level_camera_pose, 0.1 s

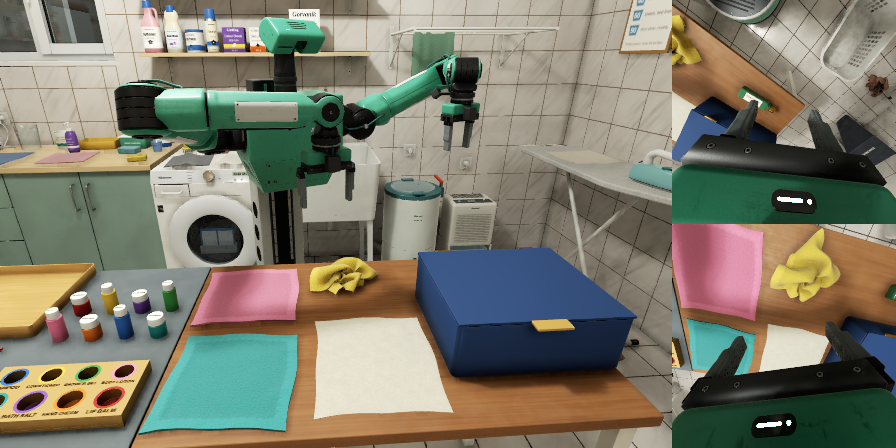R -24 315 904, 0 100 0, 90 0 45, 110. L 362 244 1188, 0 100 0, 85 0 53, 70. Base. Camera 1391, 0 39 92, 100 0 0
R494579476500600500590500545110 L591561547500600500585500553070 B500500500

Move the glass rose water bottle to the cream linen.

L591561545500600500575500566070
